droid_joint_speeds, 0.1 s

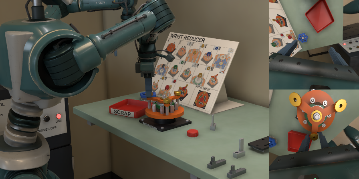R joints 111 -6 -114 81 -64 69 105, 421 93 111, 1 1 -100, -46 -89 -1, 32. L joints 128 60 -117 102 -71 92 -67, 439 319 223, 0 0 -100, -97 26 0, 110. Torso joints 390. Base. Camera -191 -1375 554, 34 90 -26, 93 -36 -4

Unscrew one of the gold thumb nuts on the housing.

[0.19, -0.09, -0.24, 0.01, 0.30, -0.21, 2.12, 0.71, 0.00, 0.00, 0.00, 0.00, 0.00, 0.00, 0.00, 0.00, 0.000, 0.000, 0.000, 0.00]
